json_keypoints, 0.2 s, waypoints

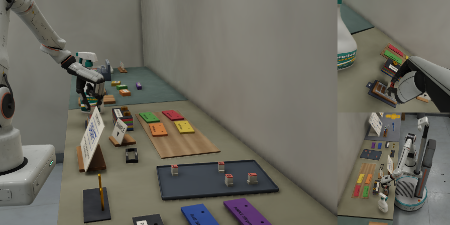R 264 536 87, 0 0 -100, 99 12 0, 4, tips 23 49 176, 22 84 178, 10 64 89, -14 61 79, -31 60 72. Base. Camera 518 -1075 464, 4 97 -25, 100 -5 -3
{"arm": {"points": [264.0, 536.1, 206.9, 251.8, 534.4, 87.0, 275.4, 537.3, 86.9], "thumb": [22.6, 48.9, 176.1], "index": [22.5, 84.2, 177.7], "middle": [9.6, 63.7, 89.4], "ring": [-14.4, 61.4, 79.3], "little": [-31.4, 59.9, 72.2]}, "base": [0.0, 0.0, 0.000]}

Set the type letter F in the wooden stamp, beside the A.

{"arm": {"points": [263.6, 532.2, 204.7, 246.6, 538.6, 85.7, 266.4, 541.5, 84.7], "thumb": [24.3, 60.7, 172.1], "index": [24.2, 72.5, 174.1], "middle": [9.5, 63.2, 89.6], "ring": [-14.8, 61.1, 79.4], "little": [-30.8, 59.8, 72.2]}, "base": [-0.1, 0.2, 0.000]}
